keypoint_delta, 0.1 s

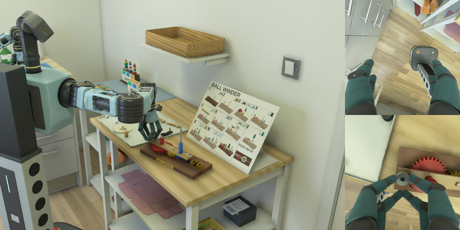R -101 745 1474, 1 100 0, 83 -1 -57, 21, tips 18 -18 131, 19 19 131, -19 5 130, -19 -5 130. L -778 574 1842, 0 100 0, 88 0 -47, 112, tips 19 66 131, 19 -66 131, -19 -66 131, -19 66 131. Base. Camera 1620, 0 40 92, 100 0 0

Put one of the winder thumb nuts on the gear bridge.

R492500510527500503474501499t500514495i500476489m500481489r500519489 L500500500 B500500500
